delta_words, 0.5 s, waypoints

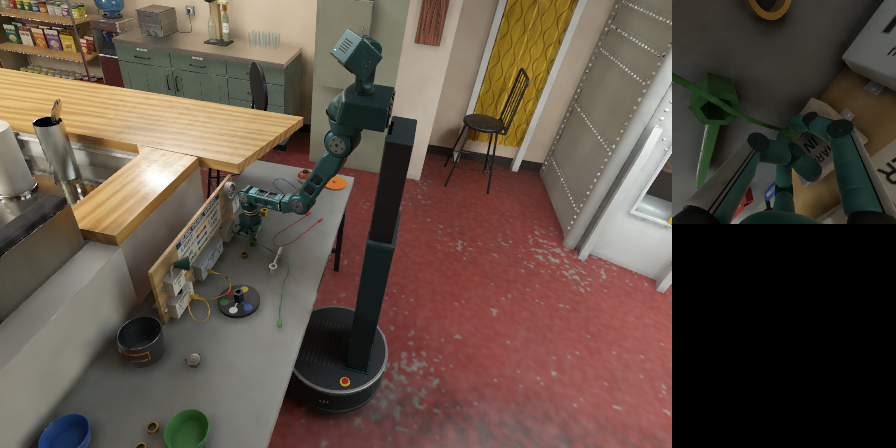R -349 1231 1473, -49 86 10, -85 -50 16, 20, tips 0 29 104, 12 7 148, -11 6 146. Base. Camera 1269, 5 61 79, 100 -8 0

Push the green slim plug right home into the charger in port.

R right 5 down 1 tipaway 0 close 15t500500500i486492492m512493493 B500500500
